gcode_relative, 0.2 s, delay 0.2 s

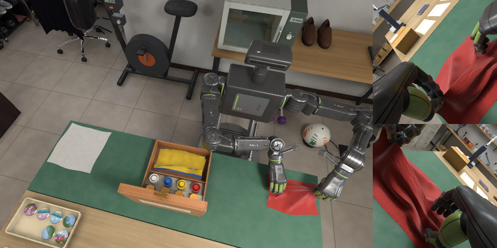R 418 205 779, 18 7 -98, 91 37 19, 37, tips 15 24 124, 21 76 125, 4 76 125, -12 76 121, -28 78 109. L 431 372 833, 2 -2 -100, -94 34 -3, 0, tips 18 -38 122, 22 -50 125, 7 -46 125, -13 -47 121, -28 -49 109. Base. Camera 862 -153 1864, -53 -12 -84, -24 97 1

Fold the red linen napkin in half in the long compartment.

T1 G91 G1 X-5.1 Y-0.8 Z0.4 A0.0 B0.0 C0.0 S50.9
T1 M100 (thumb) 0.2 -2.0 0.0
